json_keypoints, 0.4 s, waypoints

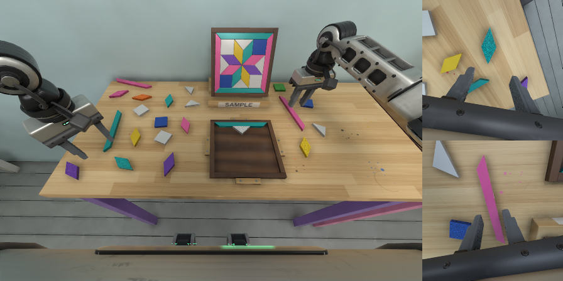R 542 -310 912, 0 0 -100, -19 98 0, 33. L 330 300 952, 0 0 -100, -75 66 0, 60. Base. Head 0 55. Camera 112 0 1285, 57 0 -82, 0 -100 0
{"right": {"points": [542.1, -310.0, 1031.6, 546.7, -336.5, 911.6, 536.6, -284.1, 911.5]}, "left": {"points": [329.9, 300.5, 1071.9, 299.4, 326.6, 951.9, 359.9, 274.0, 951.9]}, "base": [0.0, 0.0, 0.000], "head": [0.001, 0.960]}

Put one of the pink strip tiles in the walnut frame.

{"right": {"points": [543.0, -309.9, 998.9, 547.7, -336.5, 879.0, 537.5, -284.1, 878.8]}, "left": {"points": [329.9, 300.5, 1072.0, 299.2, 326.8, 952.0, 360.1, 273.8, 951.9]}}
